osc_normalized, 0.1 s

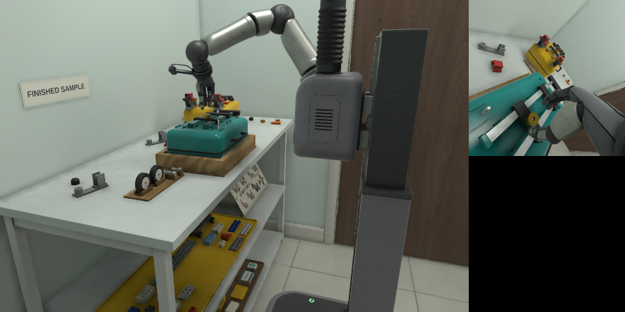R 469 -145 959, 0 0 -100, 15 -99 0, 43, tips 12 12 104, 20 67 105, 5 67 105, -8 34 55. Base. Camera -35 922 1153, 33 -89 -31, -94 -35 -1

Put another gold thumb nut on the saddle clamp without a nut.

[0.000, 0.009, 0.002, 0.000, 0.000, 0.000, -0.08, 0.000, 0.000, 0.000, 0.000, 0.000, 0.000, 0.000, 0.000, 0.000, 0.000, 0.000, 0.000, 0.000, -0.026, 0.000]
